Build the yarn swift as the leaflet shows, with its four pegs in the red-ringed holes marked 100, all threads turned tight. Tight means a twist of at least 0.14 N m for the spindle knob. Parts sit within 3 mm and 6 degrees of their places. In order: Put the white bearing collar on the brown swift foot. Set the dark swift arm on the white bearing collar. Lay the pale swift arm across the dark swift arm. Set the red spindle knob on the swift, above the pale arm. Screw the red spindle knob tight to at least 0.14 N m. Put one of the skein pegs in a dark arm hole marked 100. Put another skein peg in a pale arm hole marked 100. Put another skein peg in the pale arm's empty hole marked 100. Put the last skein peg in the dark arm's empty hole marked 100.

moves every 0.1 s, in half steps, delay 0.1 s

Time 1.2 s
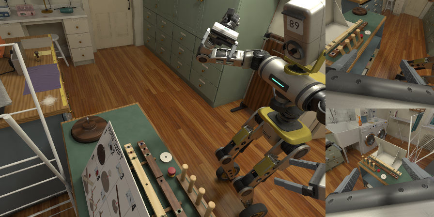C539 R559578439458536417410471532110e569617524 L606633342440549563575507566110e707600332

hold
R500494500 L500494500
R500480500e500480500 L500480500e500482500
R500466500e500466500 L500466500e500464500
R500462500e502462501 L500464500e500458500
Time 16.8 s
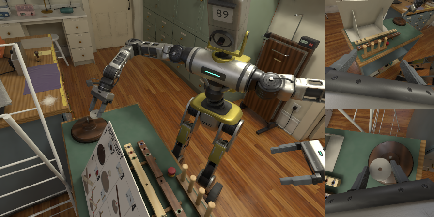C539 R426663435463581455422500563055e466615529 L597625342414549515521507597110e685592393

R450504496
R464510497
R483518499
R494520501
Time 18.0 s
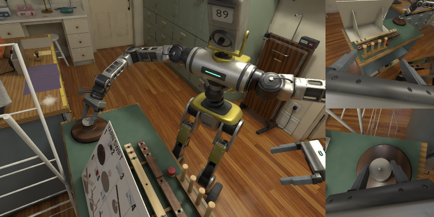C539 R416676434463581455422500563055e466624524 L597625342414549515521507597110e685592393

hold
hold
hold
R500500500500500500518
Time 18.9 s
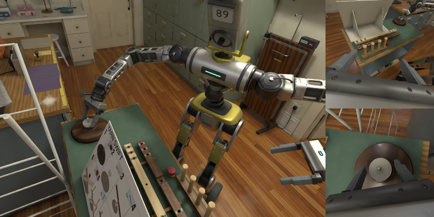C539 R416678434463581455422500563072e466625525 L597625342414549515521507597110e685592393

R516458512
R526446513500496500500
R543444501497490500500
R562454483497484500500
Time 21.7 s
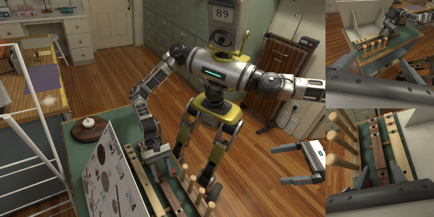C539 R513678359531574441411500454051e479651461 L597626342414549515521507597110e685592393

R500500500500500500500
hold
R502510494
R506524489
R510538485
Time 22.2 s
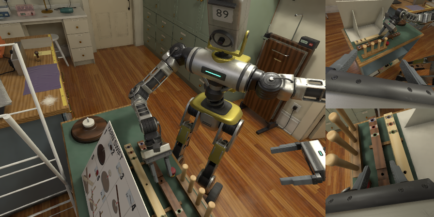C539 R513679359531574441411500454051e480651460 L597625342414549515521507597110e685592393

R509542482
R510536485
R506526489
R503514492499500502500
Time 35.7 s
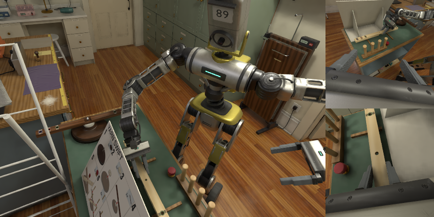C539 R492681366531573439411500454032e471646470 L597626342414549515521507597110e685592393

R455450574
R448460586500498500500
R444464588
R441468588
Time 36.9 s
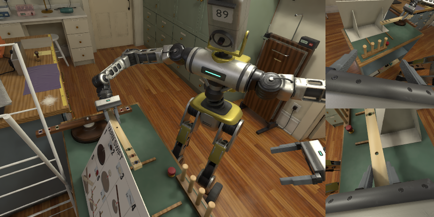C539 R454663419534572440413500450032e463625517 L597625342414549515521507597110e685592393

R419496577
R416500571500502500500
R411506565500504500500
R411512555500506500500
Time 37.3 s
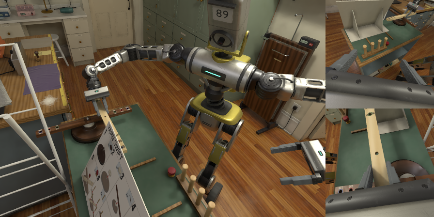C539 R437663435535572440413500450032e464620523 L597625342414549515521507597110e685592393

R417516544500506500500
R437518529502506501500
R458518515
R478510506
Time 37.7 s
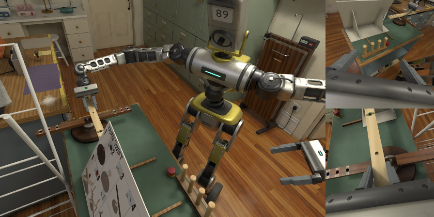C539 R421666444532572439412500453032e463623519 L597625342414549515521507597110e685592393

hold
R500500500
hold
R498500499
R485500496
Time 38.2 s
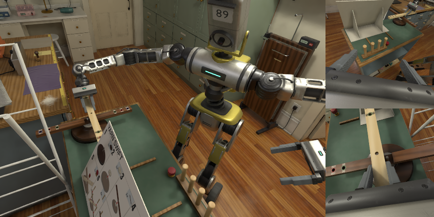C539 R419667444532573439411500454032e462624516 L597625342414549515521507597110e685592393

R473502492
R472506491498502499500
R479512494
R490516500
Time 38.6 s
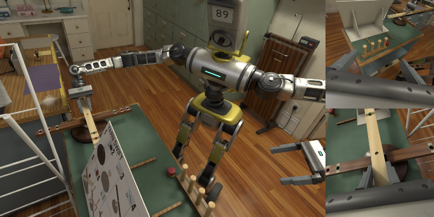C539 R414668442532572439411500454032e461626511 L597626342414549515521507597110e685592393

R497518500
R500522500
R500524500
R500524500
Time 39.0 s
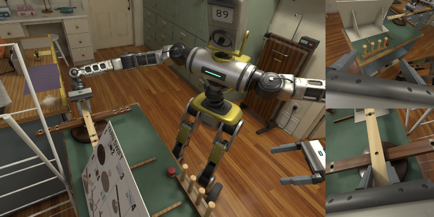C539 R414673442532572439411500454032e461627508 L597625342414549515521507597110e685592393

R500522500
R500514500
hold
R500502500
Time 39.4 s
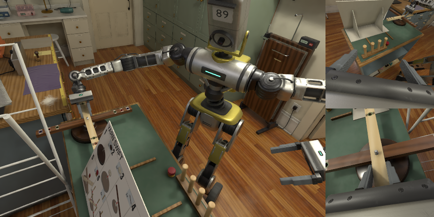C539 R413676442532572438411500454032e461629507 L597625342414549515521507597110e685592393

hold
R500502500500500500516
hold
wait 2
R500496500
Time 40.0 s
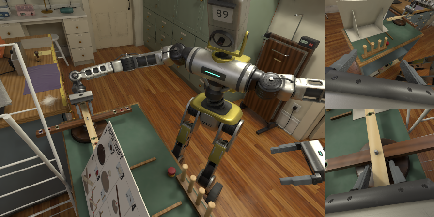C539 R413677442532572438411500454048e461629507 L597626342414549515521507597110e685592393

R497484508
R495468513502500501500
R496456515503500502500
R504452511506500502500
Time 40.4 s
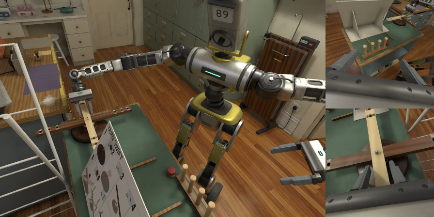C539 R413672444531573439411500454048e461626509 L597625342414549515521507597110e685592393

R524456496508500503500
R549464477511502506500
R572474463512502507500
R585482453513502505500
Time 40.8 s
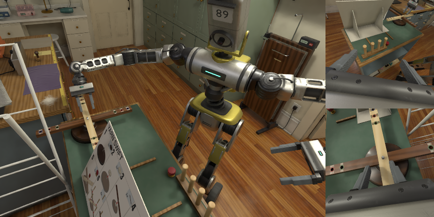C539 R420663442528578444411499455048e462621518 L597625342414549515521507597110e685592393

R590494446513502505500
R590502444513502505503
R590508444513502505500
R588508442515502507500
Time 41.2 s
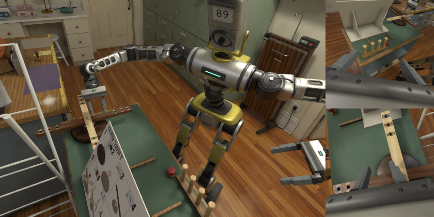C539 R436662432524584451410500456050e463620520 L597625342414549515521507597110e685592393

R588510442515502507500
R587512444515502507500e488520450
R587514444515502507500
R586514443517502508500
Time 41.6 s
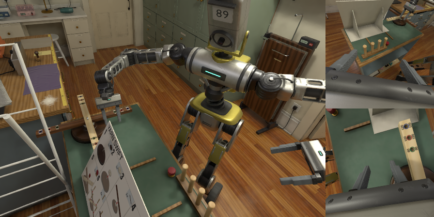C539 R455665420518590460409500458051e461624512 L597626342414549515521507597110e685592393

R587516444518502506500
R586514443518502506503
R586514443517502508500
R586516443517502508500
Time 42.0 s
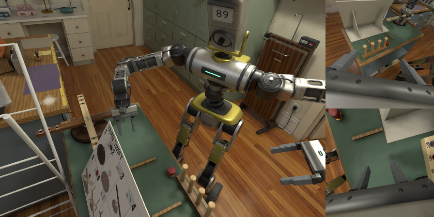C539 R473668408513595472409500459054e460630494 L597625342414549515521507597110e685592393

R586516443515504507500
R584516441515504507500
R584516441515502507500
R584516441516502505500
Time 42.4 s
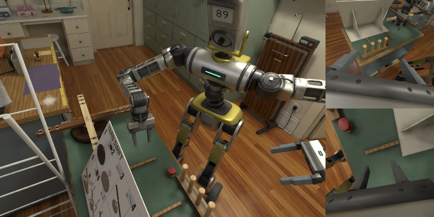C539 R492671396507598483408500461054e464634471 L597625342414549515521507597110e685592393

R584516441515502504500
R583516440513502505500
R580516443511502506500
R572514447509502505500
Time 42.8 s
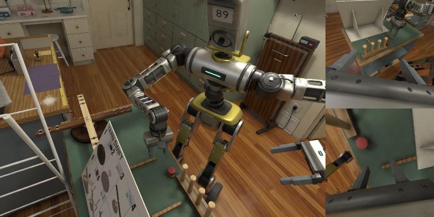C539 R512675381502600496407500463054e479634444 L597625342414549515521507597110e685592393

R556512460506502502500
R537508473503502502500
R518504486502500501500
hold
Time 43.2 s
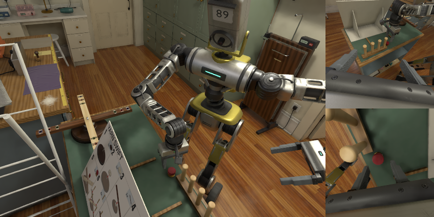C539 R522677374500600500407500464054e488633436 L597626342414549515521507597110e685592393

hold
hold
hold
R500512500
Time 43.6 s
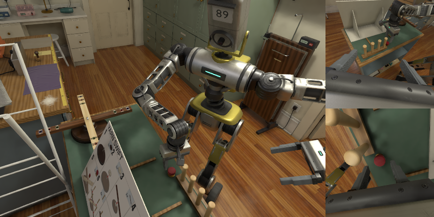C539 R522677374500600500407500464054e488633436 L597625342414549515521507597110e685592393

R500528500
R499542502
R500546500498500499500
R500542500
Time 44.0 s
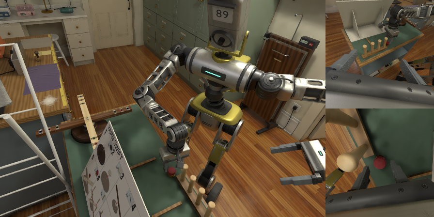C539 R522682374500600500407500464054e488635437 L597625342414549515521507597110e685592393

R500530500
R500516500
hold
hold
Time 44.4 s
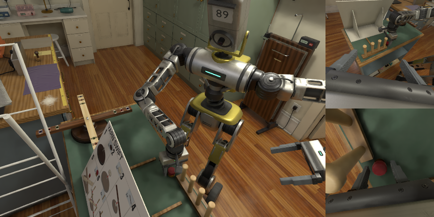C539 R522689374500600500407500464054e489638438 L597625342414549515521507597110e685592393

hold
R500500500500500500460
R500500500500500500460
R500500500500500500460
R500500500500500500490
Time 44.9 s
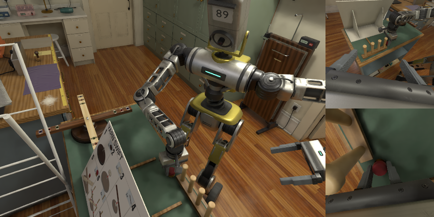C539 R522689374500600500407500464034e489638438 L597625342414549515521507597110e685592393

R500500500500500500490
R500500500500500500490
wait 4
R500480500
R499462502500498500500
R487448507500496500500
R471446518500492500500e473484515
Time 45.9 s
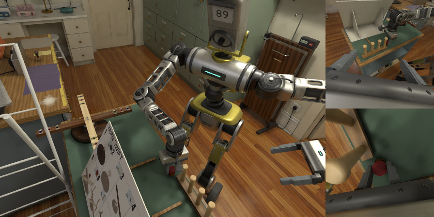C539 R522685374500600500407500463034e488636438 L597625342414549515521507597110e685592393

R444450535500486500500e456488534
R423458549500478500500e435474551
R413466556501476498500e425464563
R409472558503476500500e433466567
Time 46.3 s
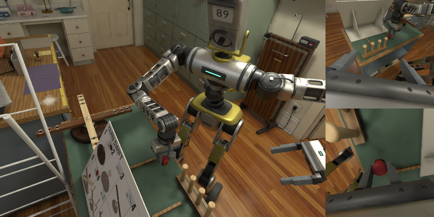C539 R512675381500600499411500454034e479632444 L597626342414549515521507597110e685592393

R407476557502474501500
R407478557500474500500
R406480556500474500500
R404482554500474500500
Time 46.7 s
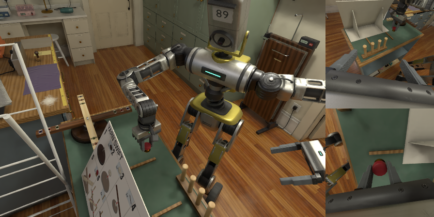C539 R492670393500600499422500438034e466626459 L597625342414549515521507597110e685592393

R402482553502476501500
R402482553502476501500
R401484552500476500500
R402486550500474500500
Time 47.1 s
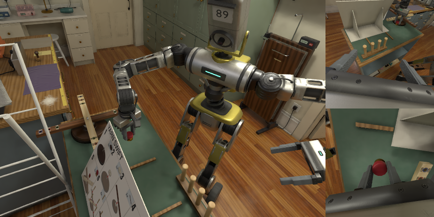C539 R469665406500600500436500423034e458621478 L597625342414549515521507597110e685592393

R400486549500474500500
R400486546500476500500
R399488545500476500500
R397490544502476501500
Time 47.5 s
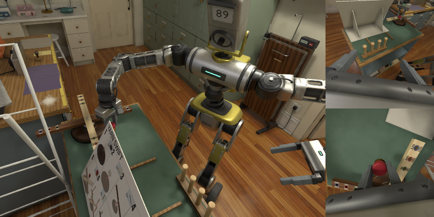C539 R450663415501600499449500414034e457618486 L597625342414549515521507597110e685592393

R397492544502476501500
R399496545500476500500
R403500543499476502500
R411504542499478502500
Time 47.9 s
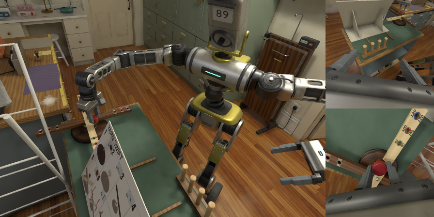C539 R426661426502600500466500406034e456615490 L597625342414549515521507597110e685592393

R434506532500484503500
R457506522502490501500
R480504510
R493502502
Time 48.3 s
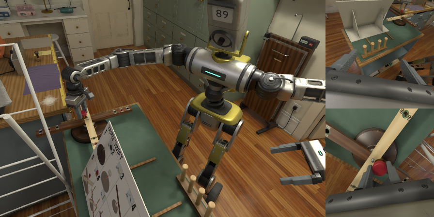C539 R414662432501600500476500403034e456614489 L597625342414549515521507597110e685592393

hold
hold
R511500509
R521500519
